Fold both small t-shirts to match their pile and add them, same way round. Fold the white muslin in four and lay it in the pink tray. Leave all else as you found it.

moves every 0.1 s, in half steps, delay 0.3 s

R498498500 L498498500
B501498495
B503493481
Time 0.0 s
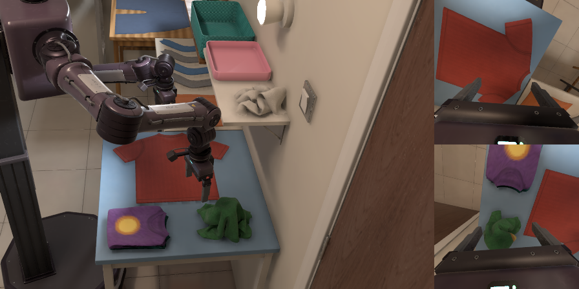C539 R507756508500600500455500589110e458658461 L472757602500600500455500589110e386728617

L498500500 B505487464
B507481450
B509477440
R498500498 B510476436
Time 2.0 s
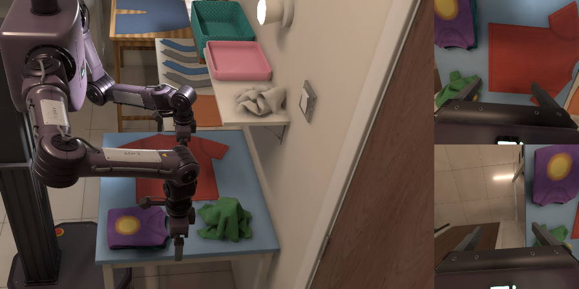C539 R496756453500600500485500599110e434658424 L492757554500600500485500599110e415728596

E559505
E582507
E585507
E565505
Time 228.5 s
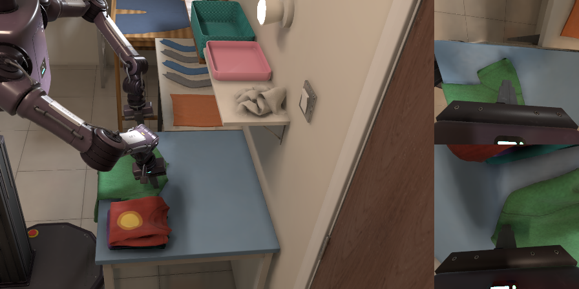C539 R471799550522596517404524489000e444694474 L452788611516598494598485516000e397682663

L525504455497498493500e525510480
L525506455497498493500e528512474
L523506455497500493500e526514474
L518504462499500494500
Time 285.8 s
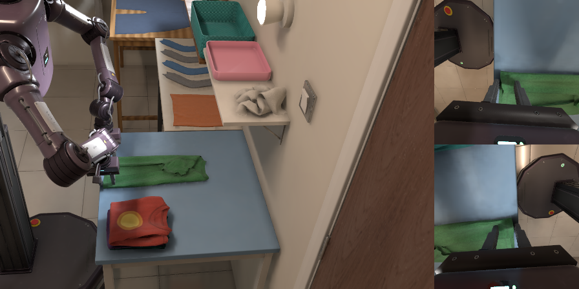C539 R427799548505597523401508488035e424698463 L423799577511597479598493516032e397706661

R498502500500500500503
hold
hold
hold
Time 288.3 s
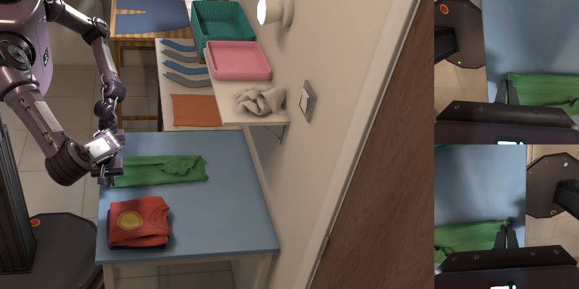C539 R431799549505597524401508488003e425698463 L426799577511597478598493516003e398705661

R500488500 L500488502
R504472501e511486498 L504474503500500498500
R508456501498500498500 L508456501e511482510
R512444502499500496500 L512444502501500496500e515478508
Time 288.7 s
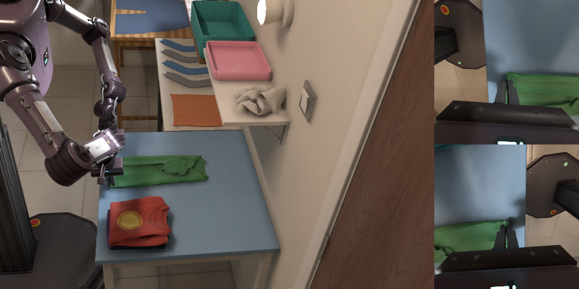C539 R431798549505597524401508488004e425698463 L426798577511597479598493516003e398705661

R518442503 L517442505
R522446503500502498500 L521444505500500498500
R527448506501502496500 L527448506500498498500
R533452507 L533452507501498496500
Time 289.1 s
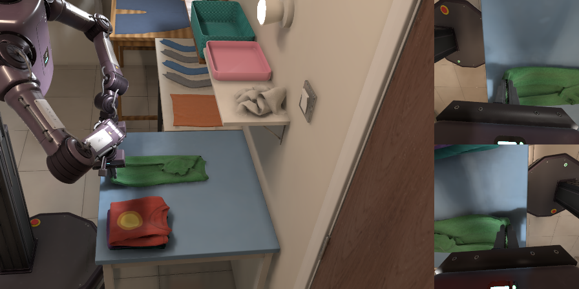C539 R434787549507597524401510488004e427693462 L429787578513597479598490517003e400701663

R539454508500500498500 L539454506501500496500
R545456509500500498500 L545456509
R549462510501500496500 L551462510500500498500
R551468510 L551470510501500496500
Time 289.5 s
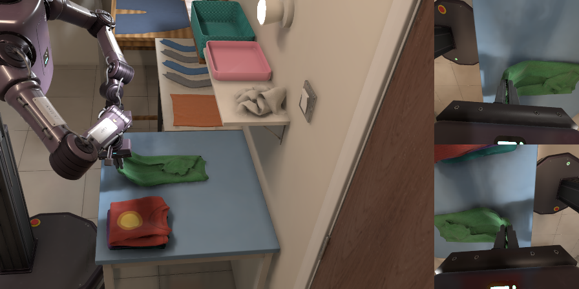C539 R441776551509597524401512489004e430689462 L437776579515597479598488517003e403697664

R553474513500500498500 L551474510
R555476511499502496500e523484520 L555476511501498496500
R557480511 L557480511
R559482511501500496500 L559482511501500496500
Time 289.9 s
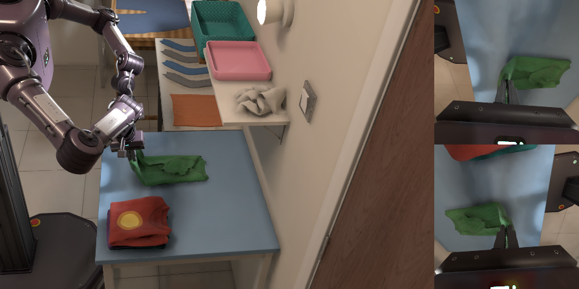C539 R453769553511596525402514489004e433686464 L449769581517596480598486517003e407693663

R559488511 L559488511e522482487
R557494511501502496500 L559494511501500496500
R559500511 L559500511501498496500
R559504511501500496500 L559504513501498496500
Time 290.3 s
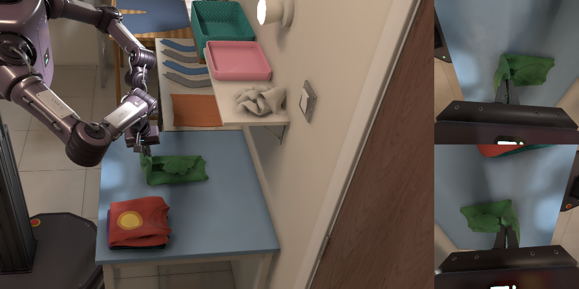C539 R466766556513596524402516489004e437684469 L462766584519596480597484518003e411690661

R559506511501500496500 L559506513501500496500
R559510511501502496500 L557510511501500496500
R557512511501502496500 L555512511
R553516511501500496500 L553516511501498496500
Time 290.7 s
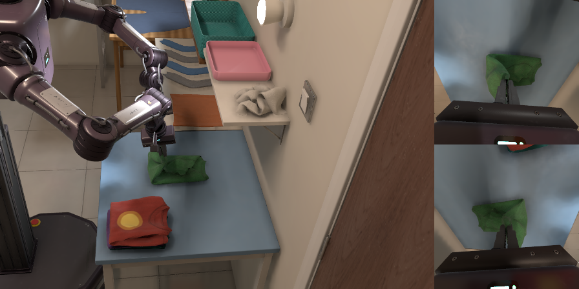C539 R480767558515596525402518490004e440684474 L476767587521596481597482518003e415689658

R553522511501500496500 L553524513501498494500
R551530510501502496500 L551532510
R547536510501502496500 L547536510501500496500
R541542507e509508546 L541540509
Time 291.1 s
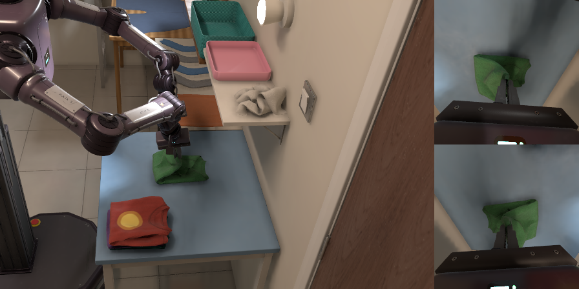C539 R492771561517595525403520490004e443685482 L488771589524595481596480519003e418689652

R534546505501500496500 L533546507501498496500
R528546504501502494500 L525548506501498494500
R520550503501502494500 L519550505
R514550504 L515550505501500496500
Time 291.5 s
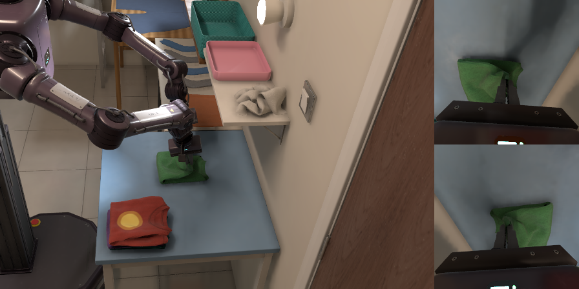C539 R502781563519595525403522491004e445687490 L498781591525595482596478519003e421691644

R508542503501500496500 L508542503501500496500
R504530501 L504528503
R500514498 L498514502
L496502499
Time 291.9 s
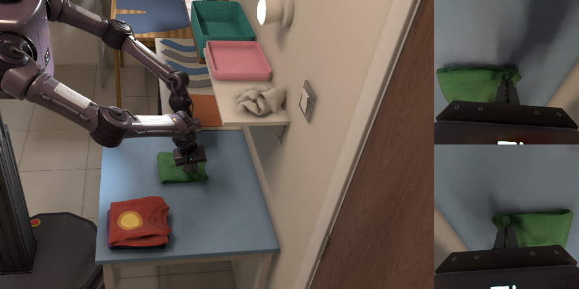C539 R506792563522594526403525492004e444692497 L502792592528594482595475520003e422695637

hold
hold
R498498500500500500514 L498498502500500500514
hold
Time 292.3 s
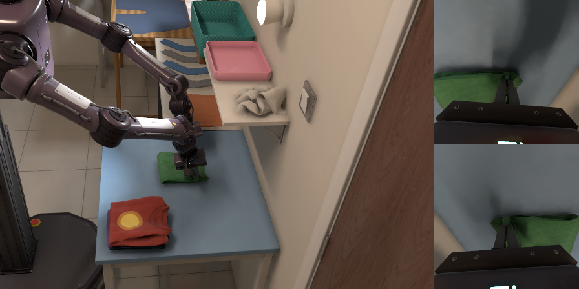C539 R507794563523594526404525492004e443693498 L502794592528594482595475520003e422696636

hold
hold
hold
hold
hold
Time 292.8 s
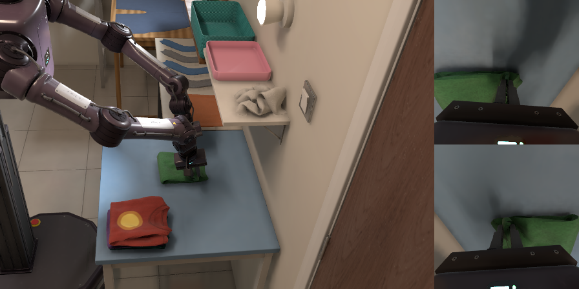C539 R507794563522594526404525492018e443693498 L503794592528594482595475520016e422695635

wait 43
R498498500498500500503 L496498499500500500503
R498498500498500500503 L498498500500500500503
R498496502500500500504 L498496500500500500504
R500496500 L500496500
R502496500500500500503 L500496500500500498506
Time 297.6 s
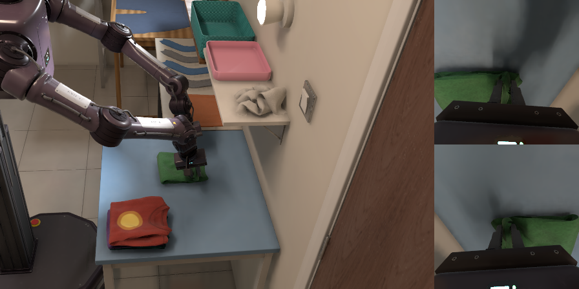C539 R507794563523594525404525491021e443693499 L503794592528594482595475520017e422695635

R502496500 L500496500
R504496501500500498506 L504496503500498500503
R512496502501502496500 L514494502500498498500
R522494503501502494503 L522492503501500494504
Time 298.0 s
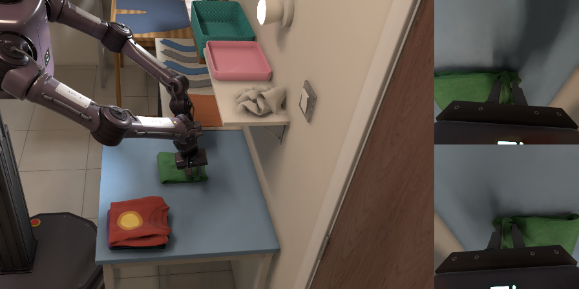C539 R508793563522594525404525492024e443693500 L503794592529594482595475520023e422695635

R530484503502502490500 L527486506502498490500
R528474500500500488504 L526476512502496488500
R512466498497492491500 L510466514
R494464499492482497506 L490460515500500500505
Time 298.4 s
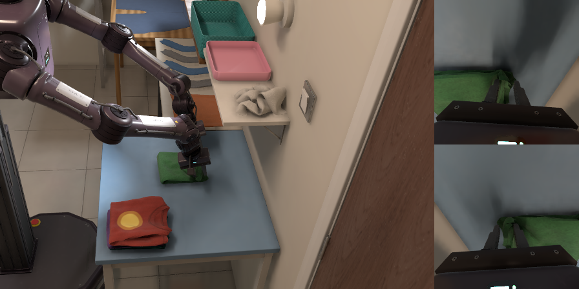C539 R513792564527593526405529493030e444693501 L508792593533593483593471521030e423695633

R478464498488474498500 L471460520499502504500
R468466499488472500505 L459466526499502506503e492480549
R460472498488472502500 L450470533499502508500e486482552
R460476500486470500505 L448472532499502508503
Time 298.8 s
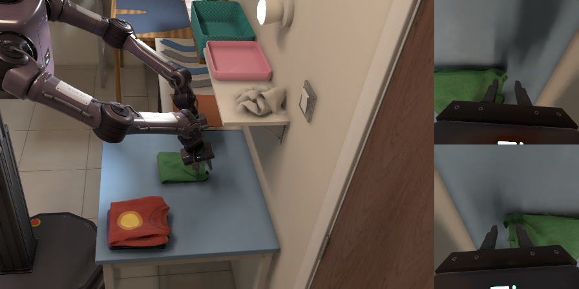C539 R513785564528593524408533480040e445688498 L508785596534593484593469521035e422692641

R462482500486470500500 L449480530499502508500
R467488503488472502505 L455484525499502506500
R475494504489470502500 L462490520499502506500
R479496507491468503505e508484524 L467494517
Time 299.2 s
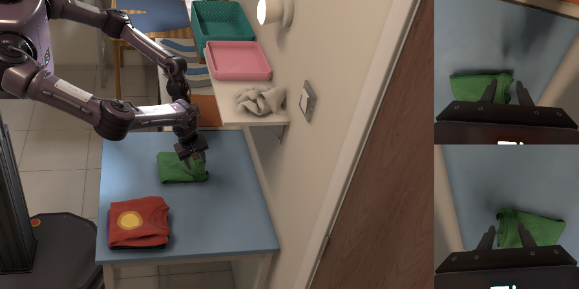C539 R505780564523595520415529457050e447684495 L497779603529594483595474520041e417689654

R481498507491468503500 L471494516500500502500
R483498507492468501505 L471494514500500502500
R481500507492468501500 L471494514499500504500
R481498507491468503505 L472494512
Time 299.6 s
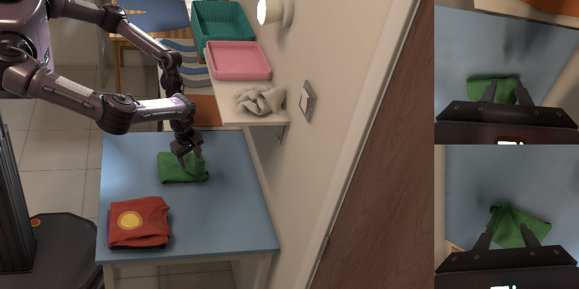C539 R500779565516597518427524436060e448680498 L490777607526595482595477519041e413688660

R483500507491470503500 L472494510500502502500
R483502507491468503505 L472496512500502502500
R483502507493468503500 L474496512500500502500
R485500508494468501505 L474496510499500504500
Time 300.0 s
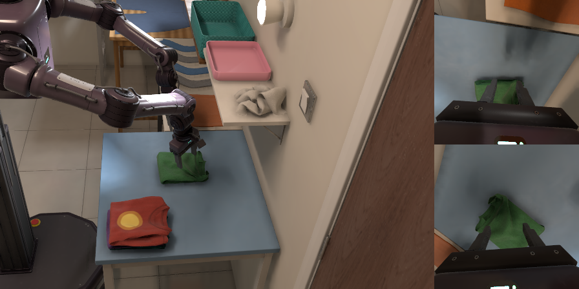C539 R497779567511598515445518419070e449678502 L484776610524595482596479519041e409688665

R485502508492468501500 L476496510
R484504510491468503505 L479496507
R486506510491470503500 L479498507500500502500
R486506510492470501504 L481498505
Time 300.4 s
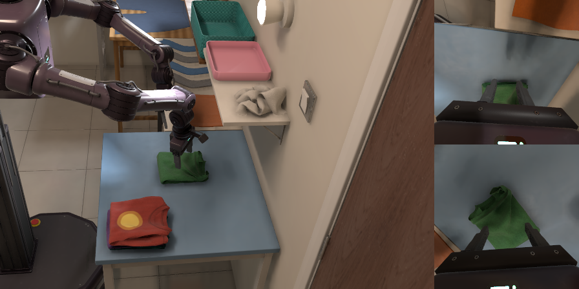C539 R494780569506599511466513407080e450677508 L479776613522596481596481519041e406687668

R488508510494468501500 L481496503500502502500
R489510508493468503505 L483496503499502504500
R488510510491468503500 L484498499
R488510510492470501500 L488498500500500502500
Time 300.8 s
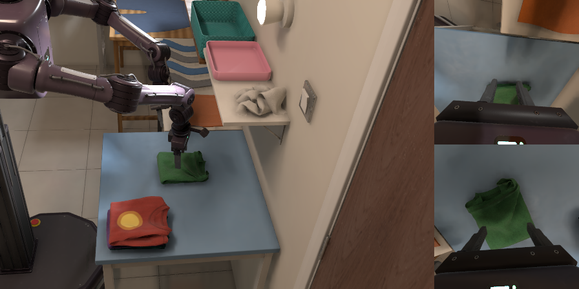C539 R491782572503600506490506401089e449677516 L475776614521596481597482518041e403687671

R491510507494478501500 L490498498
R493506503496486501500 L492498497
R494502501498492500500
R496500497500498498503
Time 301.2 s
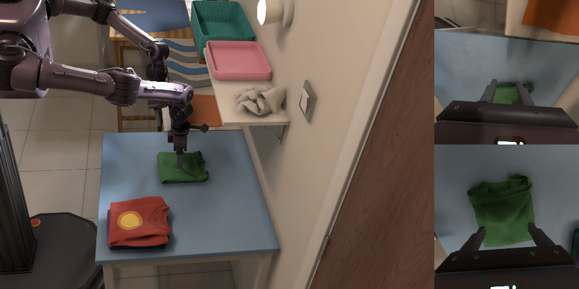C539 R490785575500600501511501401094e447678525 L473775615519596480597484518041e403687671

hold
hold
hold
L498498500
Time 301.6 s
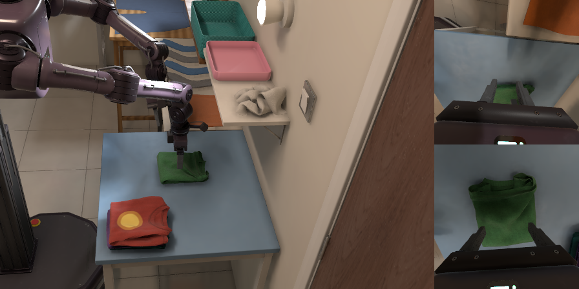C539 R490786575501600500514500401096e447678526 L472776614519596480597484518041e402687672

hold
hold
hold
hold
hold
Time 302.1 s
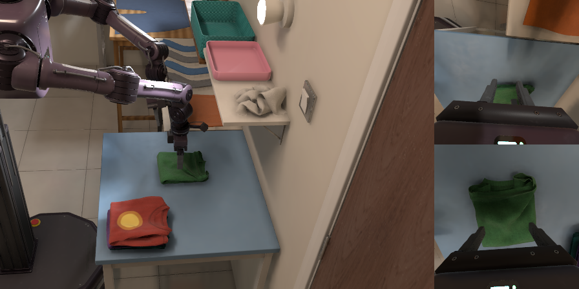C539 R489785575501600500514500401097e447678526 L472776615519596480597484518041e402687672

R495496493 L499498496
hold
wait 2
R498502498
R498508498
